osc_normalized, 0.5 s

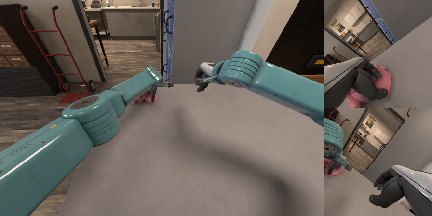R 629 -151 999, 33 10 -94, 94 0 34, 25, tips 15 27 124, 21 67 126, 5 67 125. L 749 58 846, 7 1 -100, -96 -28 -7, 35, tips 15 -22 125, 21 -72 126, 4 -72 126. Base. Head 0 43. Camera 186 0 1284, 73 0 -68, 0 -100 0

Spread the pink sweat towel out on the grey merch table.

[0.000, 0.000, 0.000, 0.000, 0.000, 0.000, 0.48, 0.000, 0.000, 0.000, 0.000, 0.000, 0.000, 0.000, 0.000, 0.000, 0.003, 0.002, -0.036, 0.037, -0.100, -0.037, 0.26, 0.000, 0.000, 0.000, 0.000, 0.000, 0.000, 0.000, 0.000, 0.000, 0.000, 0.000, 0.000, 0.000, 0.000]
